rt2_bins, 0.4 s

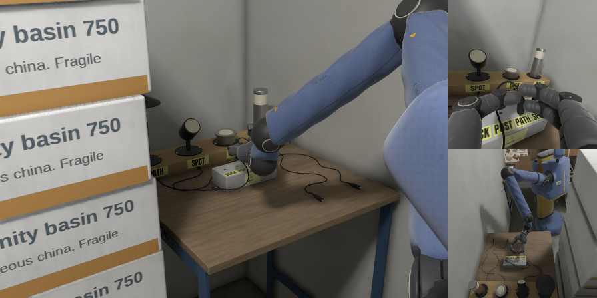R 639 -992 140, 45 -87 -18, -87 -48 14, 0, tips 0 -14 158, 15 3 159, -15 13 160. Base. Camera 160 318 671, 37 -85 -37, -92 -39 -2

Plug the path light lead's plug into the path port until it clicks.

0 140 103 112 104 109 123 255 128 128 128 128 128 128 128 128 128 128 128 128
